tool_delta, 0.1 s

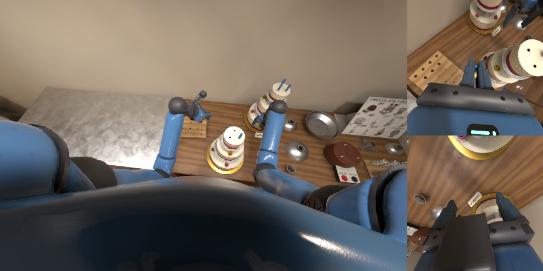R 349 744 389, 0 100 0, -68 0 73, 94. L 25 611 410, 57 75 32, 49 0 -87, 11. Base. Camera 979, 0 90 43, 100 0 0

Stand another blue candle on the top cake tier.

R500500500 L532536476493501507497 B500500500
